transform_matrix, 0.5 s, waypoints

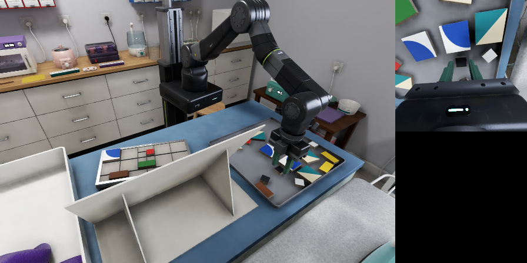R 730 -167 32, 0 0 -100, 99 -15 0, 37. Base. Camera 944 -711 541, -62 52 -58, 64 77 1
matrix: 0.151 0.988 -0.002 0.730 0.988 -0.151 0.003 -0.167 0.002 -0.002 -1.000 0.032; gripper: 0.037
base: 0.000 0.000 0.000

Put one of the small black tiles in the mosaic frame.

matrix: 0.156 0.988 -0.003 0.730 0.988 -0.156 0.003 -0.167 0.002 -0.003 -1.000 0.023
